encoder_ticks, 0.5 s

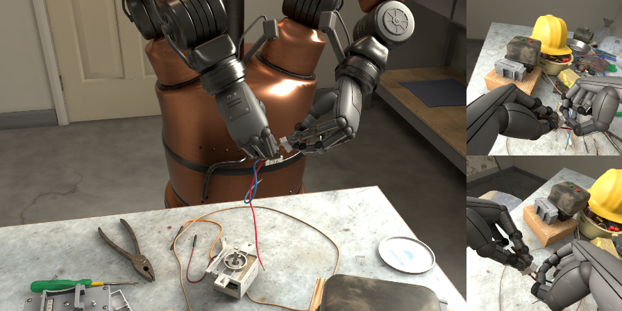R joints -2 31 9 106 -12 19 29, 516 -36 168, -21 49 -84, 97 -2 -25, 0, tips 14 33 90, 16 44 92, 5 38 52, -8 36 47. L joints -31 35 -32 113 97 33 -53, 518 -5 185, -8 -82 -57, -97 -8 25, 0, tips 13 -34 105, 20 -43 106, 4 -43 105, -8 -36 48. Torso joints 13. Camera 1094 -199 519, -85 15 -51, 18 98 0
2027,2399,2147,3252,1915,2264,2375,0,14,33,90,16,44,92,5,38,52,-8,36,47,1694,2449,1685,3338,3157,2428,1448,0,13,-34,105,20,-43,106,4,-43,105,-8,-36,48,13

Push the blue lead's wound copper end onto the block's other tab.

2027,2399,2147,3252,1915,2264,2375,0,15,38,88,17,38,88,5,38,52,-8,36,47,1694,2451,1685,3338,3160,2428,1447,0,14,-42,102,20,-41,104,5,-39,103,-8,-36,48,13
